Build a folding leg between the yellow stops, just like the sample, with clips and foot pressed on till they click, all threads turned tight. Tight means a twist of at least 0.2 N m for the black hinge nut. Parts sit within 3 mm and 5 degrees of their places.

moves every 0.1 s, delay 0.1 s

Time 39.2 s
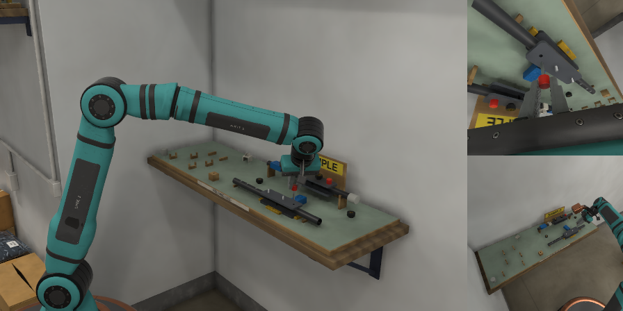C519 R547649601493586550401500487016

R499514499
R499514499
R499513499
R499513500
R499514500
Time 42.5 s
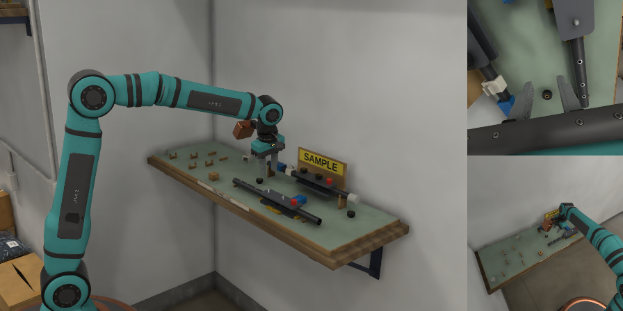C519 R529656650505599512421511440037

R484512541489488503500
R489508525493493503500
hold
hold
R498499501
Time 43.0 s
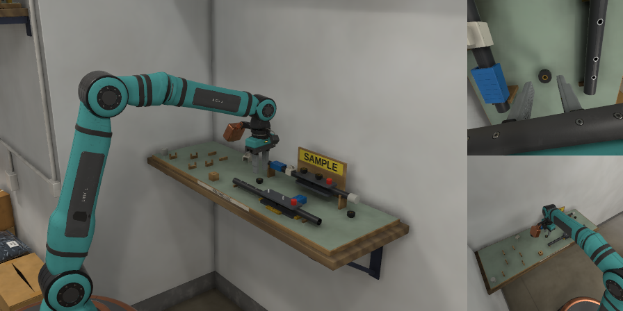C519 R524660663500600500429500430037

hold
hold
R499507500
R499516500
R499522501
R499521501
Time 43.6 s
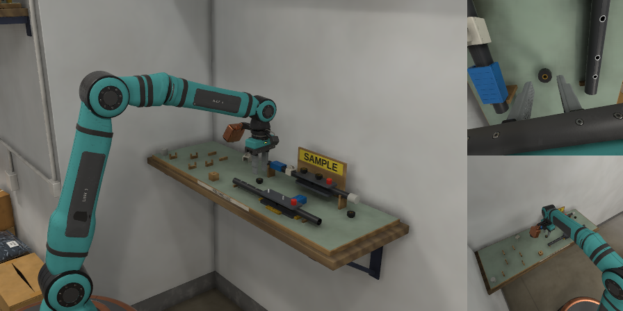C519 R524663663500600500429500430037

R499518500
R498516499
R499511499
R499506500
hold
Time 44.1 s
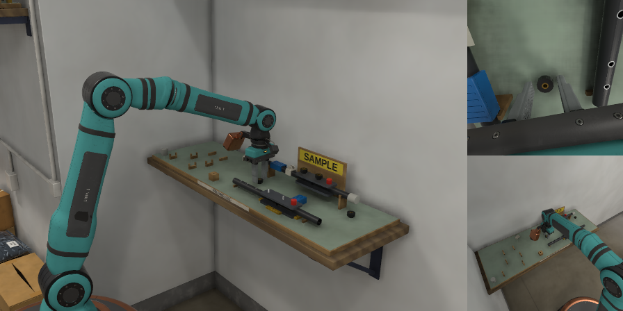C519 R524670664500600500429500430037

R499499500500499500463
hold
hold
hold
hold
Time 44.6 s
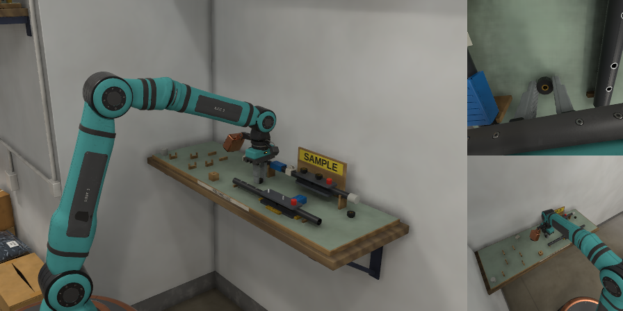C519 R524671664500600500429500429024

hold
R499485498500500499500
R500472493501498498500
R504461481502494494500
R509460466503489490500
R514467451503483489500
R517475441502480489500
